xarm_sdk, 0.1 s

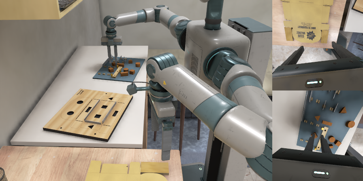R 434 -607 80, 0 0 -100, -97 23 0, 26. L 355 364 207, 0 0 -100, 0 -100 0, 128. Base. Camera 516 980 761, -12 -86 -50, -99 16 -3
right.set_servo_cartesian([434.5, -607.0, 79.8, 179.9, 0.3, -103.4])
right.set_gripper_position(173)
left.set_servo_cartesian([354.8, 363.9, 207.4, 179.8, 0.0, 0.1])
left.set_gripper_position(850)
base.move(0.0, 0.0, 0.0)

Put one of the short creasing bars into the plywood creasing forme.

right.set_servo_cartesian([414.9, -668.7, 79.2, 179.9, 0.1, -107.9])
left.set_servo_cartesian([354.6, 364.0, 207.3, 179.7, 0.0, 0.1])
base.move(0.2, 0.1, 0.0)
